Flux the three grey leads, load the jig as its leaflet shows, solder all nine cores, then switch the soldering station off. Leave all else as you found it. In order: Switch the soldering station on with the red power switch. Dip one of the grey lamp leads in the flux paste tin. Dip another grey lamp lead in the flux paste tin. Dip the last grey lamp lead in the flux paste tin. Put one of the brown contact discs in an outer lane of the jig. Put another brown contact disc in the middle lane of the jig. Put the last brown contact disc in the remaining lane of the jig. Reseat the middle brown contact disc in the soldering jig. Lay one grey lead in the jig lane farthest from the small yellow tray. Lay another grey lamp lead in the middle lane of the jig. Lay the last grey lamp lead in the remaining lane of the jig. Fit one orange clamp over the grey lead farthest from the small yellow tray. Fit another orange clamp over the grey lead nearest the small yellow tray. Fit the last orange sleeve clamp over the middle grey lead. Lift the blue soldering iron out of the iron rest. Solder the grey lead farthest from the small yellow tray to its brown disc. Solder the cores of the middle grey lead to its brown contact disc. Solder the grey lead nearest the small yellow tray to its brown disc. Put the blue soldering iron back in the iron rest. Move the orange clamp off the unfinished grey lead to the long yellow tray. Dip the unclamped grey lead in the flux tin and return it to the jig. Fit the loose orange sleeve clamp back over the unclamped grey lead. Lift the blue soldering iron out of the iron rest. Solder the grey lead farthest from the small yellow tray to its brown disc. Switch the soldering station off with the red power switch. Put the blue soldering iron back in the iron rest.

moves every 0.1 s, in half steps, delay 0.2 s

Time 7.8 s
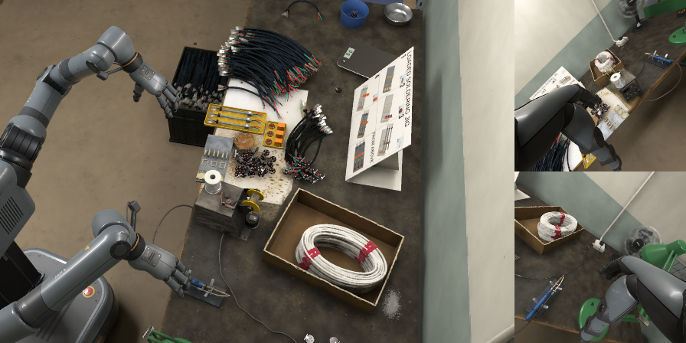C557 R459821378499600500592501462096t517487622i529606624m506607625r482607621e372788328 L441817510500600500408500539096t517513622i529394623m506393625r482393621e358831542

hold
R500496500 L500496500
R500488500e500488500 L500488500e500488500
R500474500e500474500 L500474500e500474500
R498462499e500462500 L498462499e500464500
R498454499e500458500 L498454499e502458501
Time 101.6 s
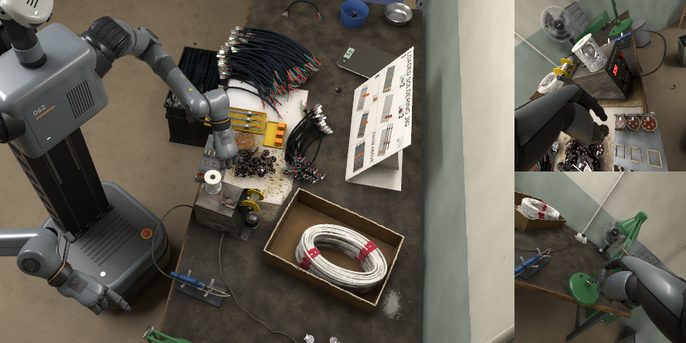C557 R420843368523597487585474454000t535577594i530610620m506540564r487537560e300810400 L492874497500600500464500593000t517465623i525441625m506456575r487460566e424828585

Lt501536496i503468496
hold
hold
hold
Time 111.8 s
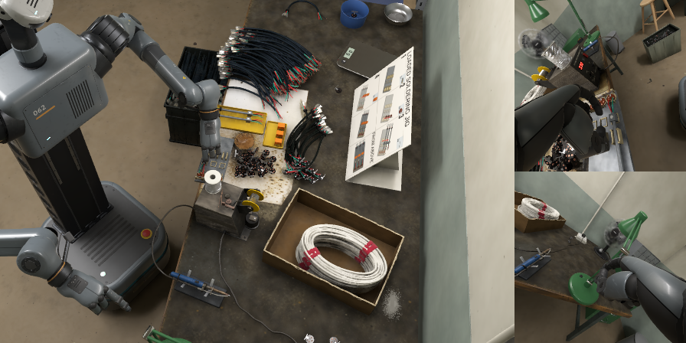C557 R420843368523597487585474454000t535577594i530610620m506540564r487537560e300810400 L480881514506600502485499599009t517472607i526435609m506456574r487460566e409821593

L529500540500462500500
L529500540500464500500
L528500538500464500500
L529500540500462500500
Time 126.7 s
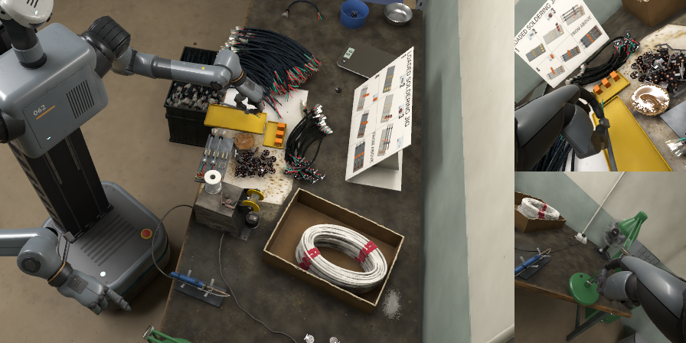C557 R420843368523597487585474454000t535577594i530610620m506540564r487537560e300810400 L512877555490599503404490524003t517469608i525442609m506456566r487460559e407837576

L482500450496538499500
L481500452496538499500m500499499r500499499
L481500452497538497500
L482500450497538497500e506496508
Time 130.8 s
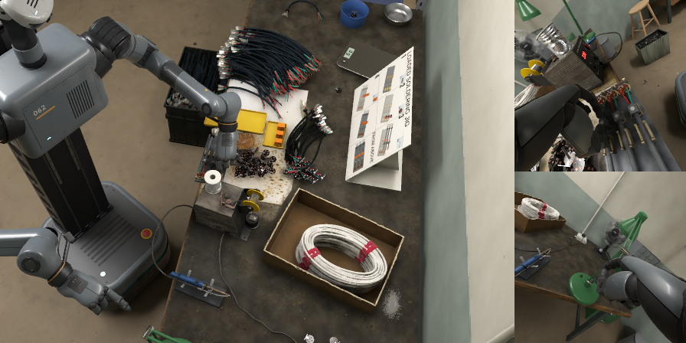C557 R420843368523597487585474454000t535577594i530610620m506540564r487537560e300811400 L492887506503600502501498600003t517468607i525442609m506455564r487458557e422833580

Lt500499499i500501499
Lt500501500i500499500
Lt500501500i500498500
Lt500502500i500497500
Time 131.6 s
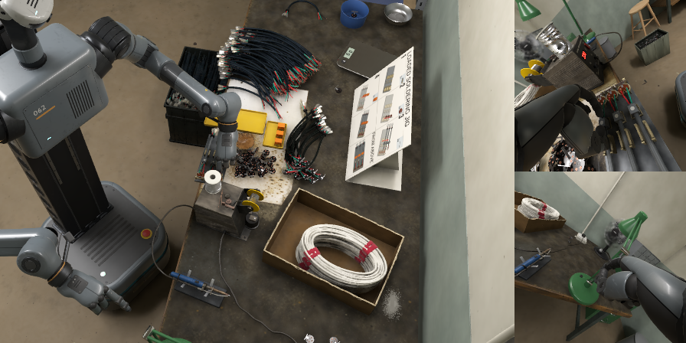C557 R420843368523597487585474454000t535577594i530610620m506540564r487537560e300811400 L492888506503600502501498600008t517471607i525438609m506455564r487458557e422833580

Li500497500m500500506r500501505
L500496500m500500504r500500504
L501482502r500500503
L505468506502494501500
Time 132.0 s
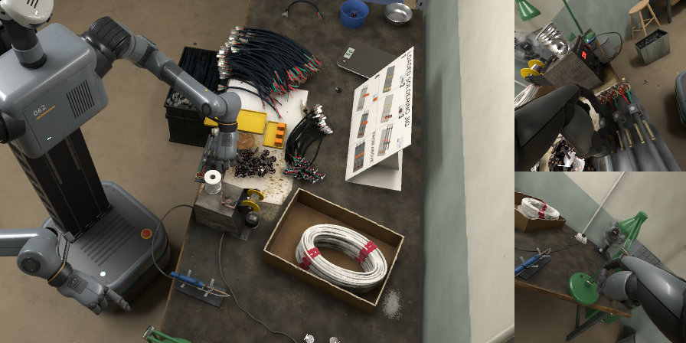C557 R420843368523597487585474454000t535577594i530610620m506540564r487537560e300811400 L492887506503600502501498600016t518477608i526431609m506456573r487460565e422833580

L519468514500482500500m500500501
L534478525500470500500
L541490529500464500500
L541496529500462500500
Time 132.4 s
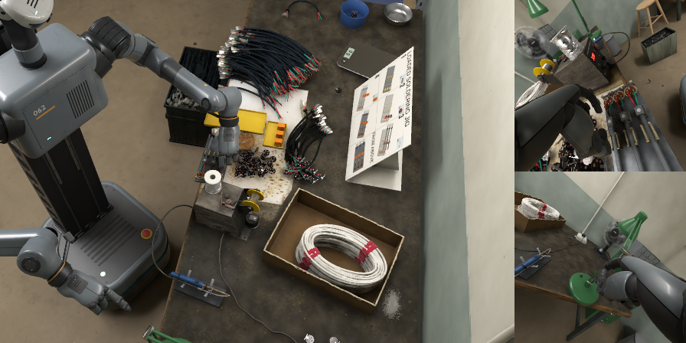C557 R420843368523597487585474454000t535577594i530610620m506540564r487537560e300811400 L496881509502600502489498599016t518477608i526431609m506456575r487460566e421832581

L541498529500462500500
L541500529500464500500
L541500529498464499500
L541500529498464499500
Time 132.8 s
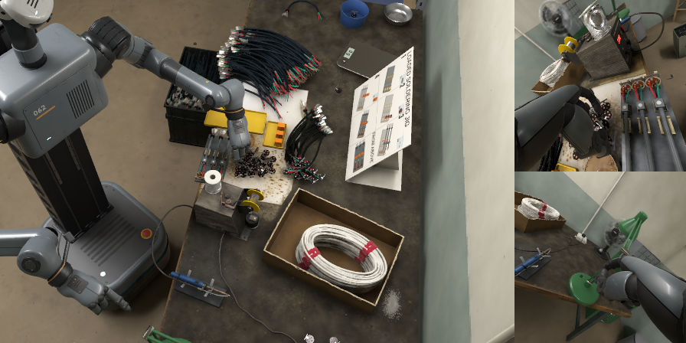C557 R420843368523597487585474454000t535577594i530610620m506540564r487537560e300811400 L504881514501600502465498594016t518477608i526431609m506456575r487460566e420833580

L541500529501464498500
L541500529501464498500
L539500529500464500500
L539502529500462500500
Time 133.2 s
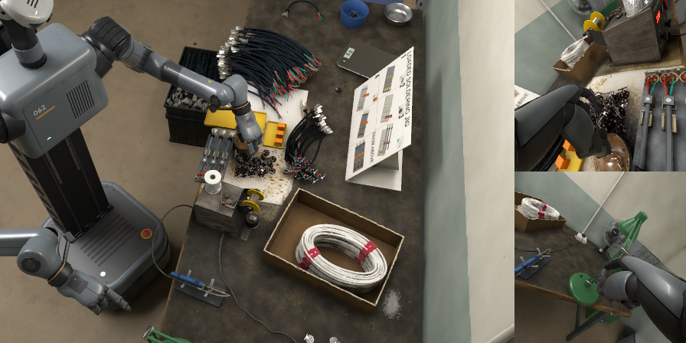C557 R420843368523597487585474454000t535577594i530610620m506540564r487537560e300811400 L514881521501600502439499579016t518477608i526431609m506456575r487460566e419836576

L542500527500462500500
L542500527500464500500e507518469
L541500529500464500500
L539502529500464500500
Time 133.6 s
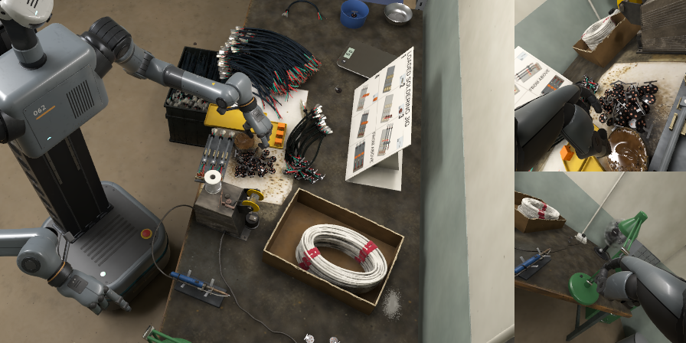C557 R420843368523597487585474454000t535577594i530610620m506540564r487537560e300811400 L523881527500600501419499559016t518477608i526431609m506456575r487460566e420839571

L541500529501464498500
L542500527501464498500
L540500527500464500500
L539500529500464500500
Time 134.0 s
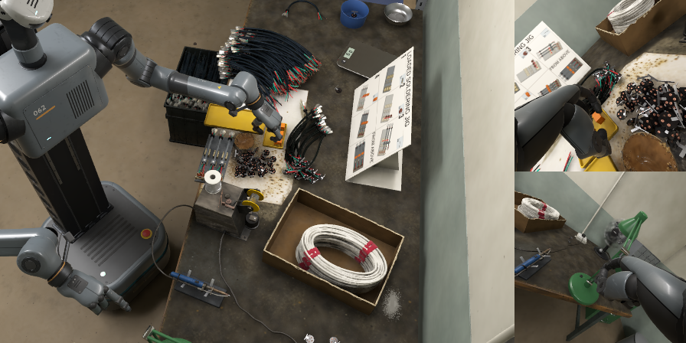C557 R420843368523597487585474454000t535577594i530610620m506540564r487537560e300811400 L532881533500600500406500535016t518477608i526431609m506456575r487460566e424842565

L539502529500464500500
L538506526500466500500
L532508520502472501500
L521510513502480499500
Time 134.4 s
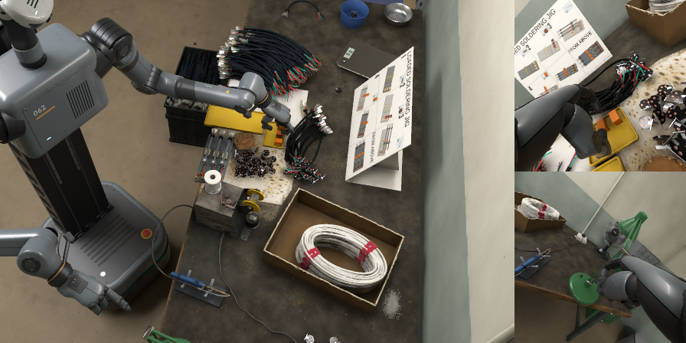C557 R420843368523597487585474454000t535577594i530610620m506540564r487537560e300811400 L541881539499600499400500509016t518477608i526431609m506456575r487460566e429843558

L510506507
hold
L499500502500500500500
hold
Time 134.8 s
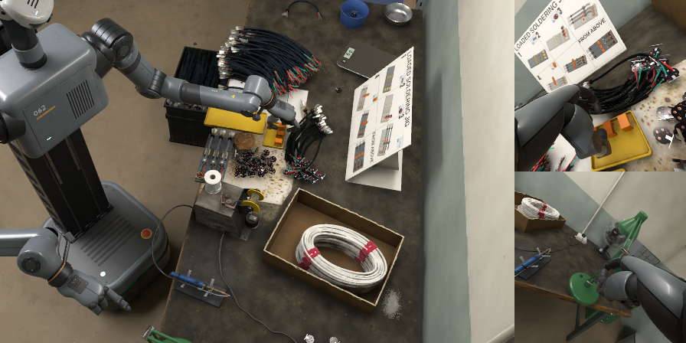C557 R420843368523597487585474454000t535577594i530610620m506540564r487537560e300811400 L544883541500600500400500500016t518477608i526431609m506456575r487460566e431843556

hold
L498502499
L494514500500496500500
L489526503500494500500
L491530501
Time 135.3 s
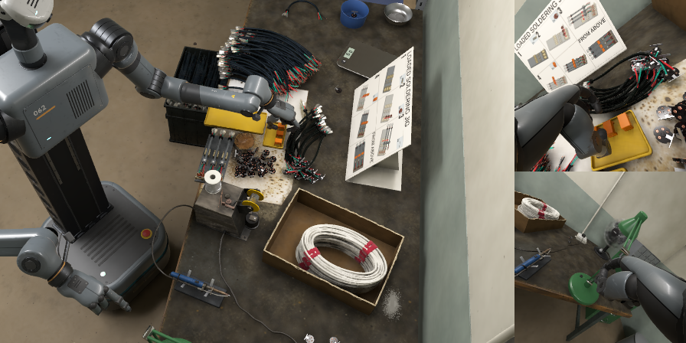C557 R420843368523597487585474454000t535577594i530610620m506540564r487537560e300811400 L543884541500600500400500499016t518477608i526431609m506456575r487460566e431844556

L498522501
L500512500
hold
hold
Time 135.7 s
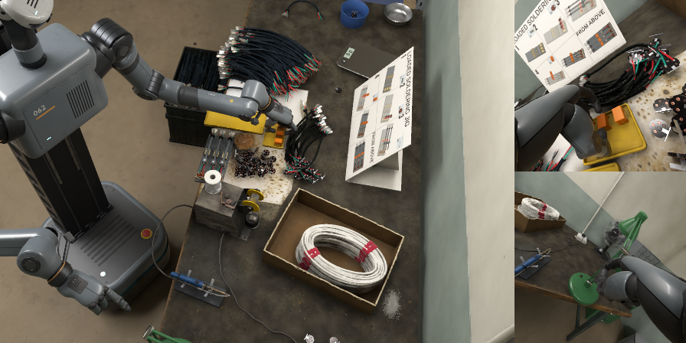C557 R420843368523597487585474454000t535577594i530610620m506540564r487537560e300811400 L542889542500600500400500498016t518477608i526431609m506456575r487460566e429844555

hold
Lt500495500i500505500
hold
Li500505500
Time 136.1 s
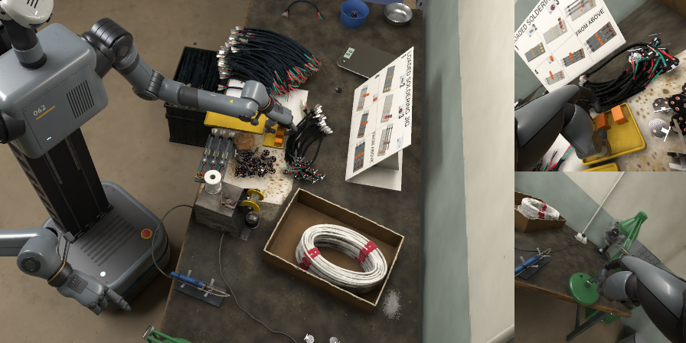C557 R420843368523597487585474454000t535577594i530610620m506540564r487537560e300811400 L542889542500600500400500498015t518476608i526432609m506456575r487460566e429844555

Li500505500
Lt500501499i500502499
Lt501498498i500504497m500500497r500500498
Lt501494497i500506496r500500497
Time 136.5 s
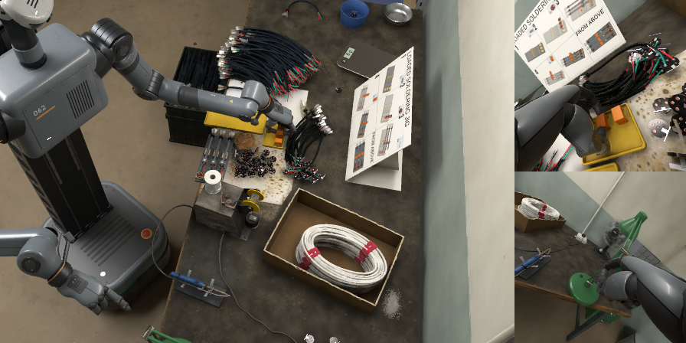C557 R420843368523597487585474454000t535577594i530610620m506540564r487537560e300811400 L542889542500600500400500498011t517473608i525436609m506456575r487460566e429844555

Lm500500497
L500488500t500493498i499507497m500500497r500500497
L500466500m500500497r500500497
L487448496m500500497
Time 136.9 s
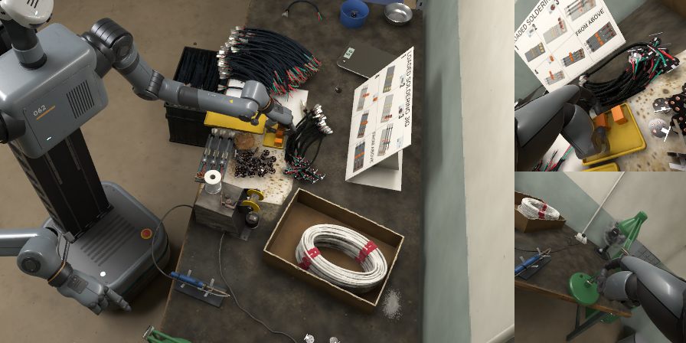C557 R420843368523597487585474454000t535577594i530610620m506540564r487537560e300811400 L542888542500600500400500498009t517472607i526436608m506456571r487460563e429844555

L460438486m500500497r500500497
L432450477
L411472469m500500497r500499497
L402492466e414502514
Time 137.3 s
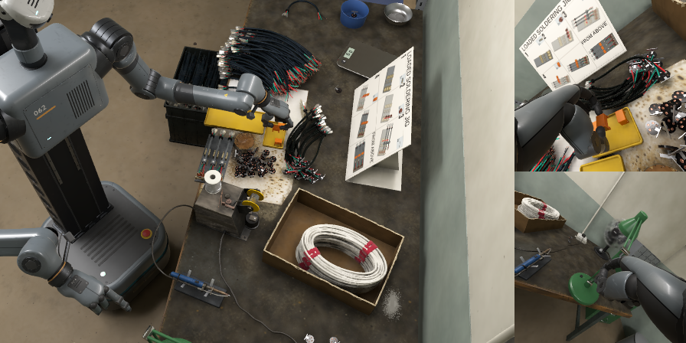C557 R420843368523597487585474454000t535577594i530610620m506540564r487537560e300811400 L534877539500600500400500498009t517472607i526436609m506456567r487460560e423845556

L400498463500502500500t502494498m500500497e415490533
L398500463m500499498r500499499e419480546
L398502465e424472552
L398502465499502502500e426468544
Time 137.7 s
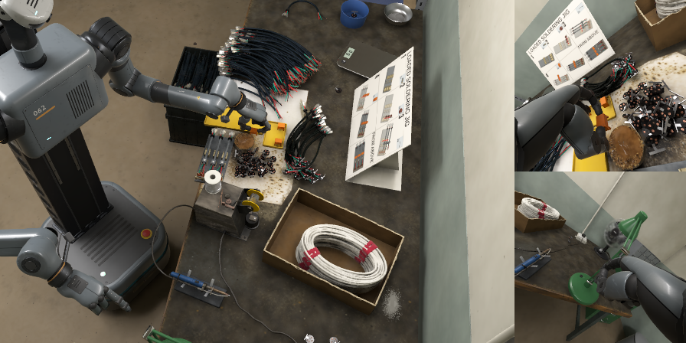C557 R420843368523597487585474454000t535577594i530610620m506540564r487537560e300811400 L516875532501600501400501499009t517472607i526436609m506456564r487459558e410845559

L398500463e430464539
L399504461498502501500e431462533
L400508463e434460530
L417516470499502502500e451464525
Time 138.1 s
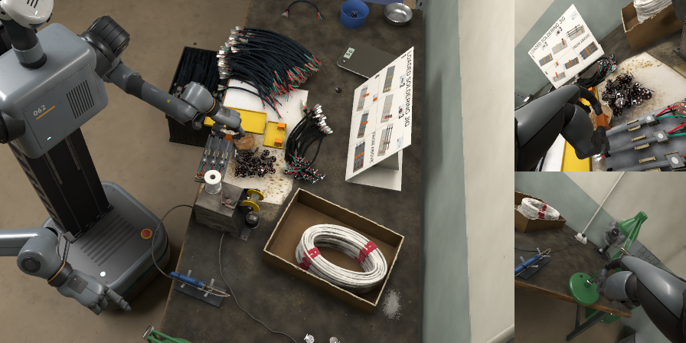C557 R420843368523597487585474454000t535577594i530610620m506540564r487537560e300811400 L491876524501600500400501500010t517472607i526436609m506455564r487458557e390836571

L446528479e471474518
L472530487e487486509
Le495496503
L498506499
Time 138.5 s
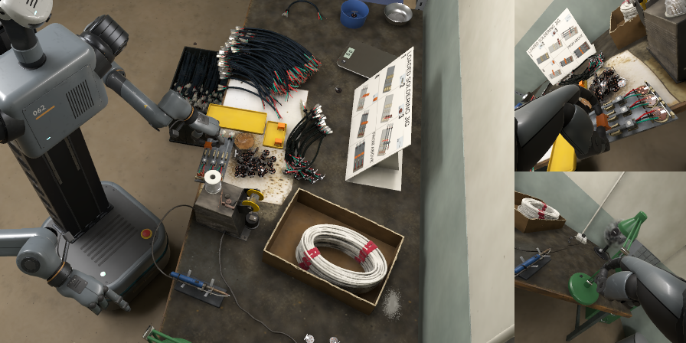C557 R420843368523597487585474454000t535577594i530610620m506540564r487537560e300810400 L478880519500600500400500501010t517472607i526436609m506455564r487458557e382831574

hold
hold
hold
hold
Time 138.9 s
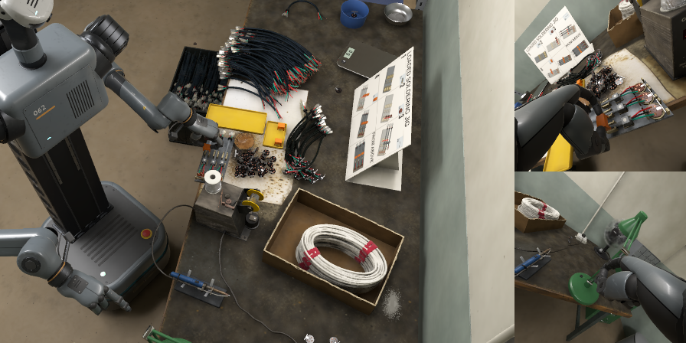C557 R420843368523597487585474454000t535577594i530610620m506540564r487537560e300811400 L478881519500600500400500501010t517472607i526436609m506455564r487458557e382831574

L511482505
L526466510
L554472521
L583486530500498500500
L596496534
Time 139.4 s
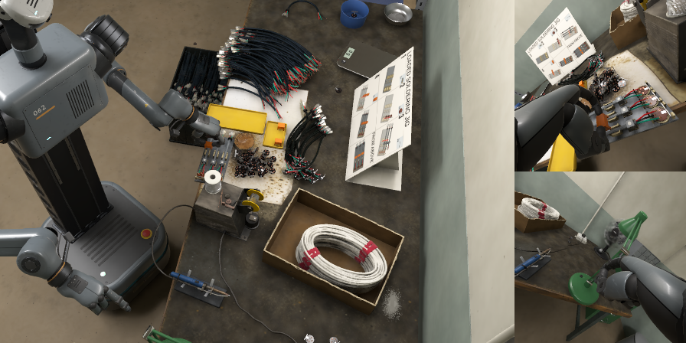C557 R420843368523597487585474454000t535577594i530610620m506540564r487537560e300811400 L482877521500600500400500501010t517472607i526436609m506455564r487458557e387832575

L598500534501498498500e577516507
L596500536
L596498536
L596500536501498498500
